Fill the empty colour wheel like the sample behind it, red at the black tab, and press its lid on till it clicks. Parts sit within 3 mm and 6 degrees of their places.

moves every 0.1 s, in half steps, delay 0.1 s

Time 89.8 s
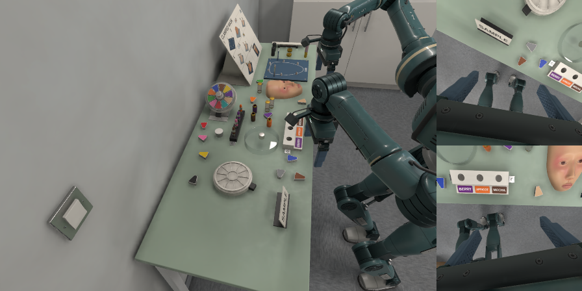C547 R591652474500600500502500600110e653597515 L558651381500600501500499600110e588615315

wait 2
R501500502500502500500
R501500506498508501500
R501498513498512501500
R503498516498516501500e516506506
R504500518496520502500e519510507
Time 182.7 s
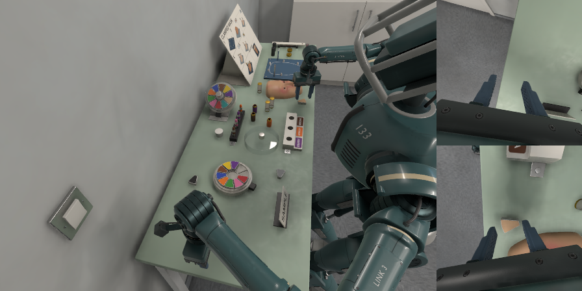C547 R585698503500600500400500498048e660643494 L479666314500600500526500596047e533625263

R500528500
R500510500
R500502500
hold
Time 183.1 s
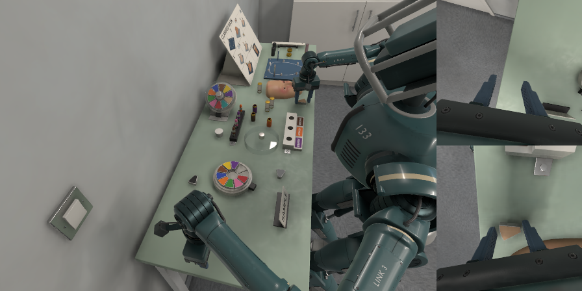C547 R585703503500600500400500498048e660642494 L479666314500600500526500596047e533625263

R500500500500500500485
hold
hold
hold
hold
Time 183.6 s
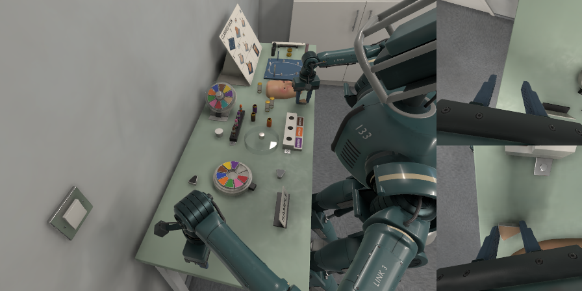C547 R585703503500600500400500498037e660642494 L479666314500600500526500596047e533625263

R500500500500500500493
R500500500500500500504
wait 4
R500478500
R499452498
R494426492e494506502
R485410481e483504511
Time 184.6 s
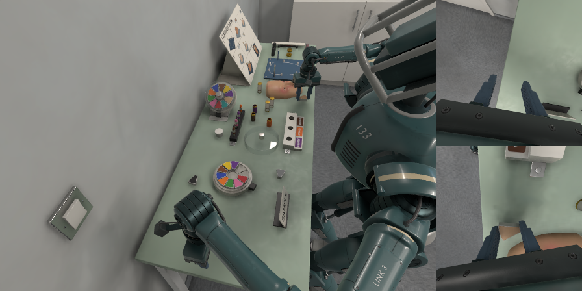C547 R585696503500600500400500498037e660642493 L479666314500600500526500596047e533625263

R465410461499496498500e463490528
R448426437499494498500e439478540
R435454418499490498500
R429480411500484497500
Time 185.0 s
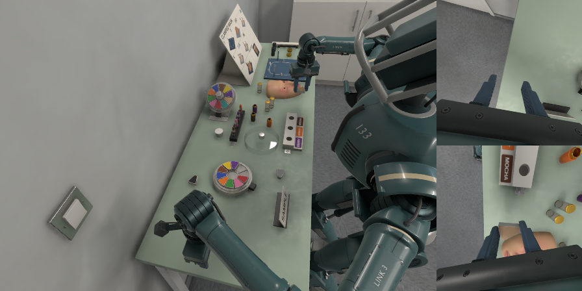C547 R576678492500600501400500494037e652640499 L479666314500600500526500596047e533625263

R425496406499480496500
R426500403497478497500
R427502405497478497500
R425502406500478497500
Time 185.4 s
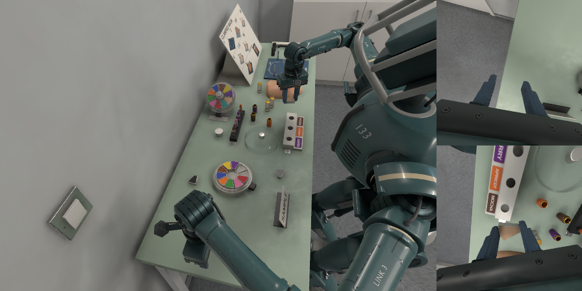C547 R560677471503600501402504479037e627629507 L479666314500600500526500596047e533625263

R424502405500480497500e355450485
R424500405500478497500e362452471
R422500406500478497500
R422502406499478498500
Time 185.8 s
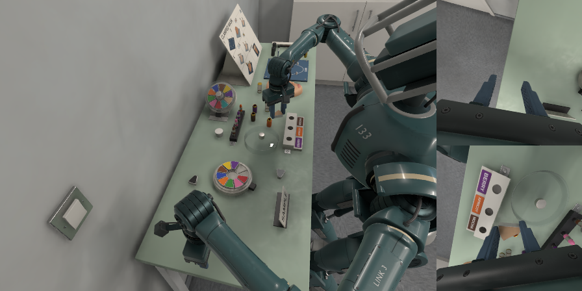C547 R544677450506600503407507463037e596618504 L479666314500600500526500596047e533625263

R422502406499478498500
R424500407502478499500
R422500406502478499500
R422502406502478499500e408492407
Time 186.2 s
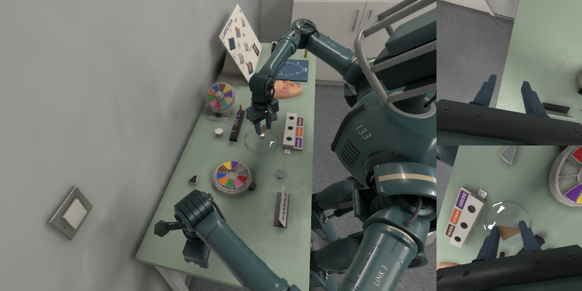C547 R527677429508599506415510448037e569614490 L479666314500600500526500596047e533625263

R424508407502480499500
R426516410502484499500
R435538424500490500500
R450560443500494503500
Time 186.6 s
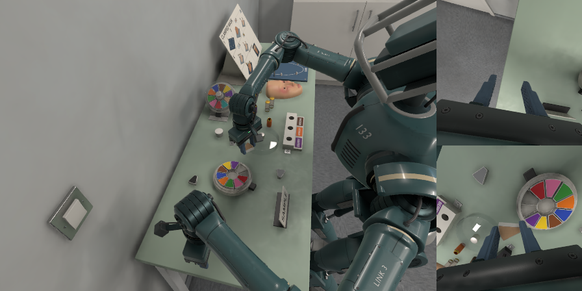C547 R511679409510599508423513437037e550614468 L479666314500600500526500596047e533625263

R473562470500496503500
R491552495
R497530503
hold
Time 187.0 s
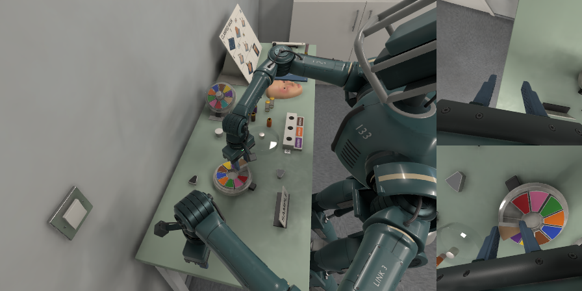C547 R507691403509599508425512435037e544622459 L479666314500600500526500596047e533625263

R498502501
hold
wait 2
R501502502
R498506504
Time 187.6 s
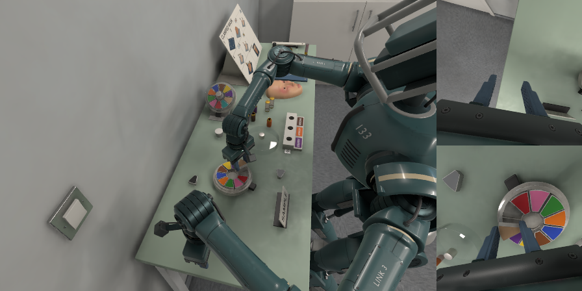C547 R506692403509599508424512436037e544622459 L479666314500600500526500596047e533625263

R498508504
R500510503
R498512501
R498512501
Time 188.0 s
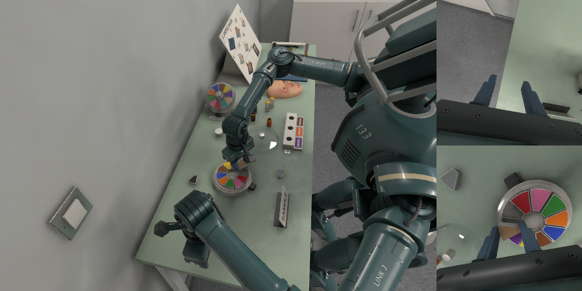C547 R506694404509599508424512436037e544623459 L479666314500600500526500596047e533625263

R500510500
R502510499
R499510498
R497506497
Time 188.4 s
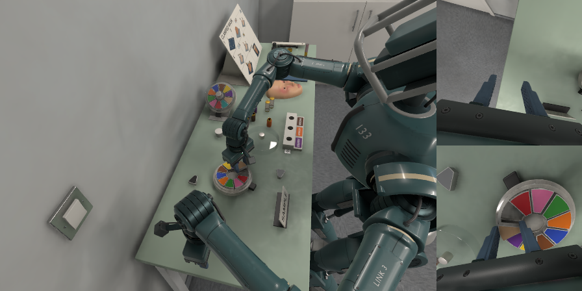C547 R506696404509599508424512436037e544624459 L479666314500600500526500596047e533625263

R497502497498498501500
R497504500494498508500
R498504501489500512500
R500506503490500513500
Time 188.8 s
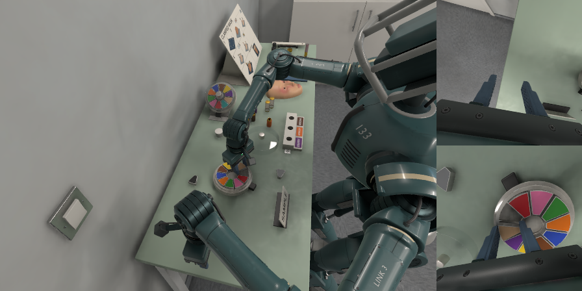C547 R506697403506600506425509435037e544625460 L479666314500600500526500596047e533625263

R500506503492500509500
hold
R498502501
hold
